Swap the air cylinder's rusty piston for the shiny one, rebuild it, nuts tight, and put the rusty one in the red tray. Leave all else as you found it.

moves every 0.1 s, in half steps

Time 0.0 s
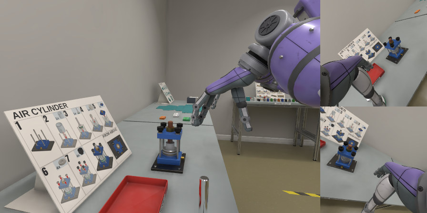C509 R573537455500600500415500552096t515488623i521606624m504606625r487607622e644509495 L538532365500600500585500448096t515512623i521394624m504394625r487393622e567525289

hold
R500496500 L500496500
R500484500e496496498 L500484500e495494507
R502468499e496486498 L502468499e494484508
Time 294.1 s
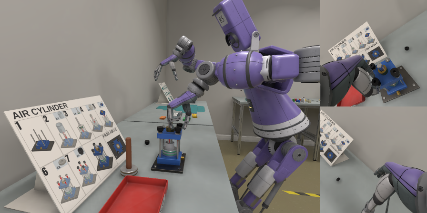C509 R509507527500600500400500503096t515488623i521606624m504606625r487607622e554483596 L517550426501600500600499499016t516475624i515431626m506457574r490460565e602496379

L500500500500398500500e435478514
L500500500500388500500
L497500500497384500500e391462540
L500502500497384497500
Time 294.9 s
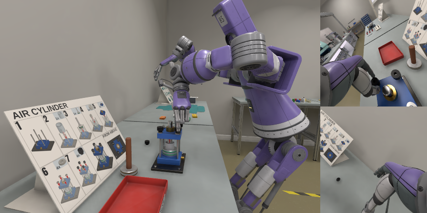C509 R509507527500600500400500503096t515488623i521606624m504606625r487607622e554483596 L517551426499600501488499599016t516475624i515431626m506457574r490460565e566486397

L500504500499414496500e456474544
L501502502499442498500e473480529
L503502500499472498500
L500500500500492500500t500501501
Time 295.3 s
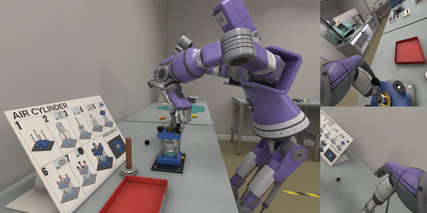C509 R509507527500600500400500503096t515488623i521606624m504606625r487607622e554483596 L517551426500600500454500589016t515475624i515431626m506457574r490460565e560482403

hold
L498500501t500501500
Lt500496500i500505500
Lt500494500i500506500
L500500500i500506500
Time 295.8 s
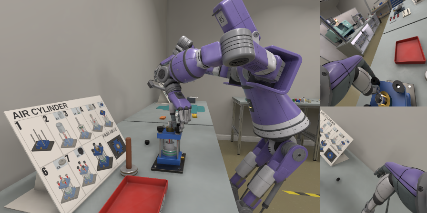C509 R509507527500600500400500503096t515488623i521606624m504606625r487607622e554483596 L517552426500600500454499589011t515472625i515434626m506457574r490460565e559482404

Lt500495500i500501500
Lt500496498i501506498m500500499
Lt501492497i502511497m500500497r500500498
Lt501489496i502514496r500500497
Li502512496m500500497
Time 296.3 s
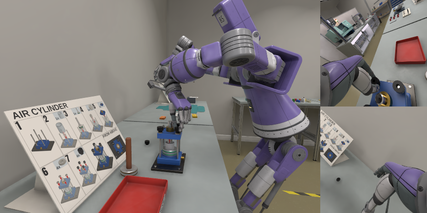C509 R509507527500600500400500503096t515488623i521606624m504606625r487607622e554483596 L517552426500600500454500589009t515470624i515436625m506457572r490460564e559482403

L500500500500508500500m500500497r500500497
L500500500500528500500m500500497r500500497
L500498500500554500500m500500497e520490483
L500498500500584500500m500500497r500499497
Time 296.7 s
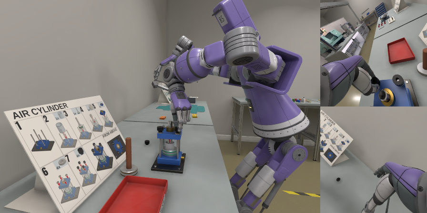C509 R509507527500600500400500503096t515488623i521606624m504606625r487607622e554483596 L517552426500600500474500596009t515470624i516436625m506456568r490460560e561482402

L500500500500606500500e553494454
L500500500500614500500m500500497r500499497
L500500500500614500500
L498500501503614500500e599546434
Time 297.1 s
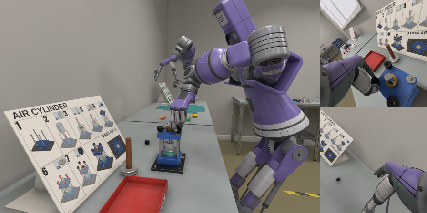C509 R509507527500600500400500503096t515488623i521606624m504606625r487607622e555483596 L517552426501600500563499578009t515470624i515436625m506456565r490459557e576483390

L500500500503612500500i501511497m500499498r500498499
L500498500500610500500
L500498500498608501500
L500500500501598502500
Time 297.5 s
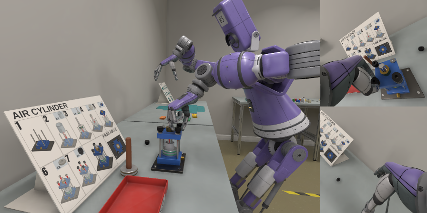C509 R509507527500600500400500503096t515488623i521606624m504606625r487607622e554483596 L517552426501600499600499507009t515470624i515436625m507455563r490457556e597493380

L500500500503590500500
L500500500503586500500
L500500500501582502500
L500498500501584502500
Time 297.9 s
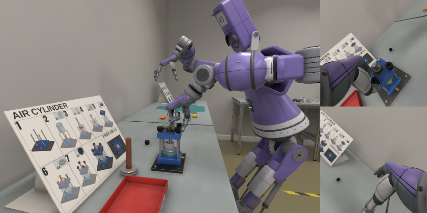C509 R509507527500600500400500503096t515488623i521606624m504606625r487607622e554483596 L517552426501600500584499446009t515470624i515436625m507455563r490457556e603496379

L500500500500584500500
L498500501500586500500
L500500500500590500500
L500500500500600500500
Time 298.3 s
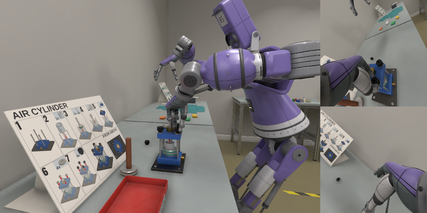C509 R509507527500600500400500503096t515488623i521606624m504606625r487607622e554483596 L517552426500600499533500406009t516470624i515436625m507455563r490457556e593493381

L500500500500610500500e407482537
L500500500499616498500
L500498500497616500500
L501500502499616498500e410492561
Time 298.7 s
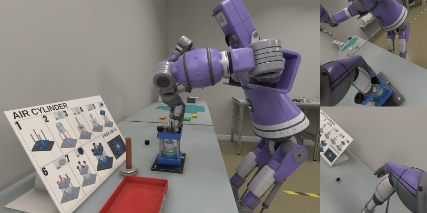C509 R509507527500600500400500503096t515488623i521606624m504606625r487607622e554483596 L517552426499600500459500409009t516470624i515436625m507455563r490457556e574491390

L501500502499614498500e419484563
L500500500497614500500
L500498500497614500500e449490551
L500498500496592498500
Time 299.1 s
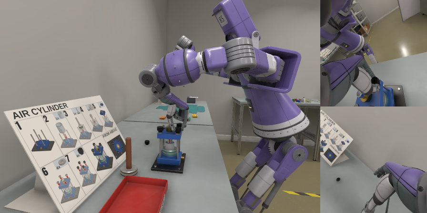C509 R509507527500600500400500503096t515488623i521606624m504606625r487607622e554483596 L517552426499600502402500479009t517470624i515436625m507455563r490457556e560489402

L500500500496566498500
L500498500497534500500t498490498i502512497
hold
L500498500497502500500
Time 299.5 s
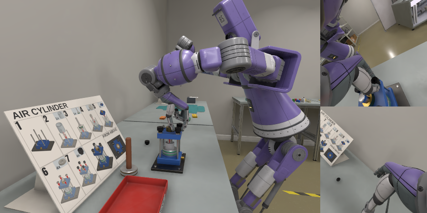C509 R509507527500600500400500503096t515488623i521606624m504606625r487607622e554483596 L517552426500600501400500501009t516470624i515436625m507455563r490457556e557488404

L500500500
Lt499492498i501509498
Lt500497499i501503499
L500500500498494501500t500501500i500499500
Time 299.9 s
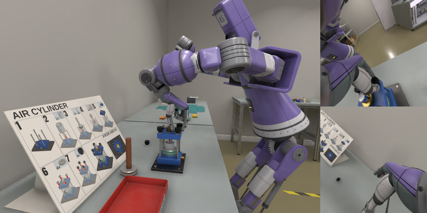C509 R509507527500600500400500503096t515488623i521606624m504606625r487607622e555483596 L517552426500600500400500500010t516470624i515435626m507455563r490457556e557488405

L500498500498476501500t500501500i500499500e506494495
L500496500500454500500t500502500i500499500
L500492500500422500500t500503500i500498500
L502492499500398500500t500504500i500497500e541504459
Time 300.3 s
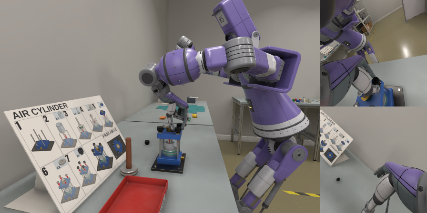C509 R509507528500600500400500503096t515488623i521606624m504606625r487607622e554483596 L517551426499600499410499457014t516473624i515433626m507455563r490457556e560488402

L500496497500386500500m500501503r500501503e556504448
L500498497501384502500m500501507r500502506
L500498500501384502500m500501508r500503507e586508438
L500498500503386500500t499500500m500500506r500502506
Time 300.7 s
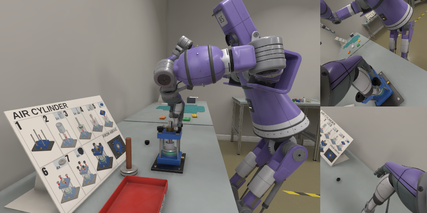C509 R509507527500600500400500503096t515488623i521606624m504606625r487607622e554483596 L517550426500600498474498403017t516475624i515431626m507457570r490460562e574490390

L503500500503386500500m500500502e597506447
L503500500501386502500m500500502r500500502
L501500502501394502500m500500502
L500500500501402502500r500500501
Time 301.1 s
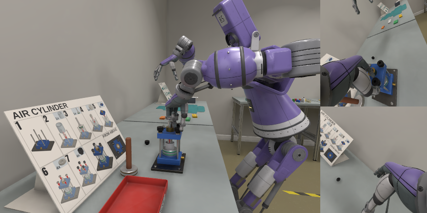C509 R509507527500600500400500503096t515488623i521606624m504606625r487607622e554483596 L517551426501600499546499411017t515475624i515431626m507457573r490460565e594492381

L500500500501410502500m500499502
L501498502500412503500
L500498503498416501500
L500498503501414502500
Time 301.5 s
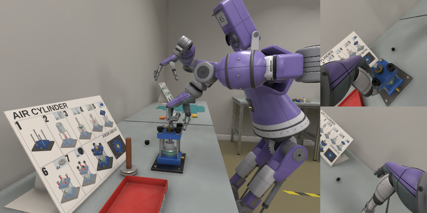C509 R509507527500600500400500503096t515488623i521606624m504606625r487607622e554483596 L517550426501600499591499459017t515475624i515431626m507456574r490460566e603496379

L500500500501412502500
L499500498500410500500
L498500501500400500500
L498500501499394498500
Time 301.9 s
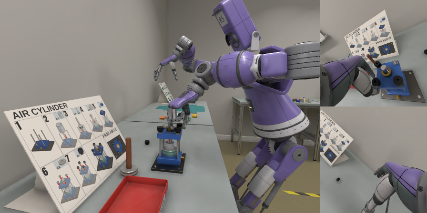C509 R509507527500600500400500503096t515488623i521606624m504606625r487607622e554483596 L517550426501600501593499536017t515475624i515431626m507456574r490460566e596494380

L498502501499386498500e391462540
L499502498499386498500
L499500498497386500500e397466559
L500500500497382497500
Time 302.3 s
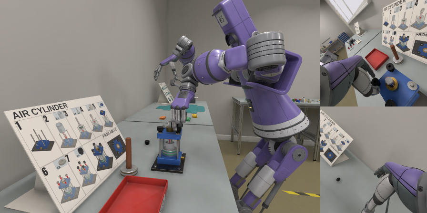C509 R509507527500600500400500503096t515488623i521606624m504606625r487607622e554483596 L517550426499600502533499594017t515475624i515431626m507456574r490460566e574487390

L500502500497384497500
L501508502499392496500e438486554
L501508502500414497500e456474544
L501502502499440498500
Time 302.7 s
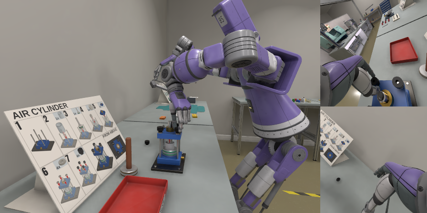C509 R509507528500600500400500503096t515488623i521606624m504606625r487607622e554484596 L517552426499600501462499592017t515475624i515431626m507456574r490460566e561484402

L501502502499468498500
hold
Lt501501500
L500500500
Lt501497500i500505500
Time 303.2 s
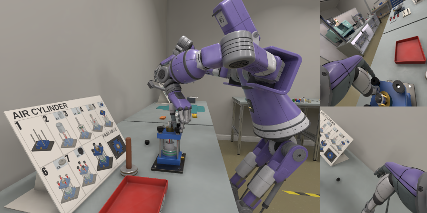C509 R509507527500600500400500503096t515488623i521606624m504606625r487607622e554484596 L517552426500600500454500589016t514474624i515431626m507456574r490460566e559484403

Lt501496500i500506500
Lt500496500i500506499
Lt500496500i500502499
Lt500496499i500507498m500500499
Lt501489497i502514497m500500497r500499498
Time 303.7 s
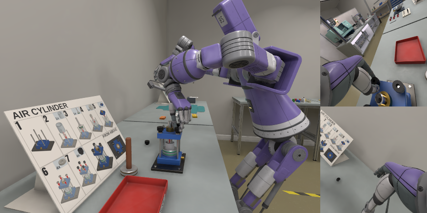C509 R509507527500600500400500503096t515488623i521606624m504606625r487607622e554484596 L517552426500600500454500589010t515471624i515435625m507456574r490460566e559484403

Lt502483495i503520494r500500497
Lt502483494i503520493m500500497
L498500501500506500500t502482494i503520493m500500497r500500497
L498500501500526500500m500500497r500500497
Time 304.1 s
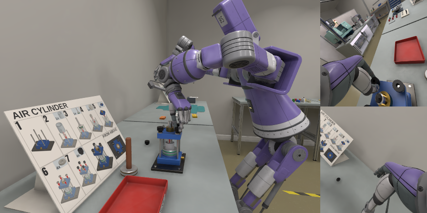C509 R509507527500600500400500503096t515488623i521606624m504606625r487607622e554484596 L517552426500600500458500591008t515470624i515437626m507456570r490460562e559484403

L500500500501550502500m500500497
L500500500501580502500m500500497r500499497e533490471
L498500501500602500500
L498500501500612500500m500500497r500499497
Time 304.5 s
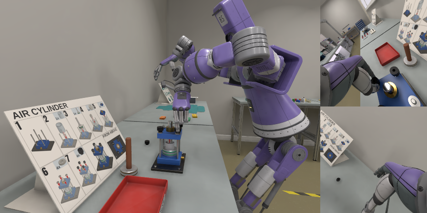C509 R509507527500600500400500503096t515488623i521606624m504606625r487607622e555483596 L517552426501600500521500598008t516470624i515437626m507456566r490459558e566483397

L500500500500612500500e582514439
L498500501501614502500m500500497r500499498
L498502501503614500500
L500500500500610500500
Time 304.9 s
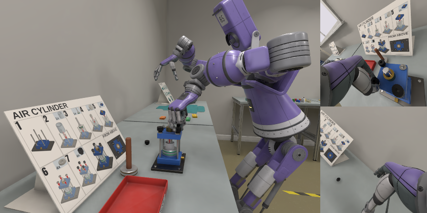C509 R510507527500600500400500503096t515488623i521606624m504606625r487607622e555483596 L517552426501600500588499548009t515470624i515437625m507456563r490458556e586488384

L501500502500608500500
L501500502501600502500
L500500500501592502500
L500500500500586500500
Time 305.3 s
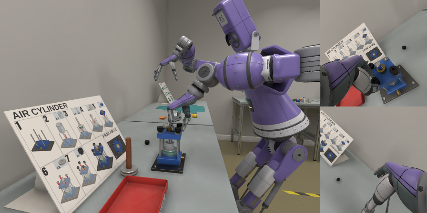C509 R509507527500600500400500503096t515488623i521606624m504606625r487607622e555483596 L517552426501600499597499476009t516470624i515437625m507456563r490458556e602495379

L498500501502584499500
L500500500503582500500
L500500500501582502500
L500500500500588500500
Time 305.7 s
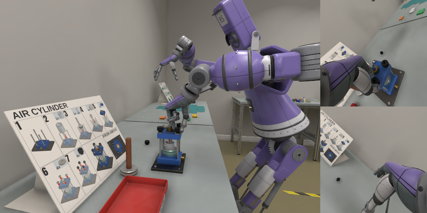C509 R509507528500600500400500503096t515488623i521606624m504606625r487607622e555483596 L517552426500600500565499424009t516470624i515437625m507456563r490458556e600495379

L501500502500584500500t499482494m500499500r500499500
L501500502500570500500
L501500502500560500500
L500500500500556500500t499484495i503518494
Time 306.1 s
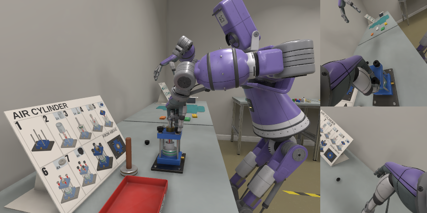C509 R509507527500600500400500503096t515488623i521606624m504606625r487607622e555483596 L517552426500600500523500403009t516470624i515437625m507455563r490457556e589493383

L500500500500552500500t499485496i503516495
L500500500497554500500t498491498i502510497m499500499e450490522
L500500500497554500500
L500500500500554500500t498492498i501509498
